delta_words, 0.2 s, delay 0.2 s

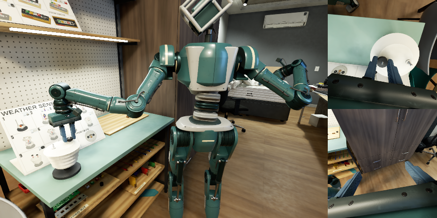R 701 162 1170, -52 53 67, 68 -22 70, 110. L -411 349 654, 0 100 0, -63 0 -78, 25. Base. Camera 504, 0 31 95, 100 -1 0

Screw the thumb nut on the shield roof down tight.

R left 1 up 1 tipaway 0 L left 2 down 6 away 1 cw 11 tipleft 1 close 25
